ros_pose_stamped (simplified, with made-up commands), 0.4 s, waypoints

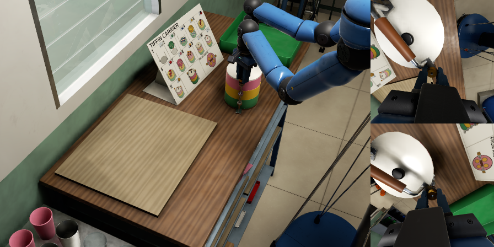R 662 -140 1037, 0 0 -100, 98 -18 0, 25. L 567 12 1036, 0 0 -100, -98 18 0, 25. Base. Camera -257 1217 2122, 50 -53 -68, -72 -69 0
right_pose: {position: {x: 0.6625, y: -0.1397, z: 1.0373}, orientation: {x: -0.768, y: -0.640, z: -0.001, w: 0.001}}
right_gripper: {position: 0.0249}
left_pose: {position: {x: 0.5672, y: 0.0118, z: 1.0365}, orientation: {x: 0.639, y: -0.769, z: -0.001, w: 0.000}}
left_gripper: {position: 0.0250}
base: {forward: 0.0000, left: 0.0000, turn_left: 0.000}

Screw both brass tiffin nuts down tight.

right_pose: {position: {x: 0.6630, y: -0.1397, z: 1.0381}, orientation: {x: -0.653, y: -0.758, z: -0.001, w: 0.001}}
right_gripper: {position: 0.0399}
left_pose: {position: {x: 0.5684, y: 0.0127, z: 1.0363}, orientation: {x: 0.757, y: -0.653, z: -0.001, w: 0.000}}
left_gripper: {position: 0.0400}
base: {forward: 0.0000, left: -0.0001, turn_left: 0.000}
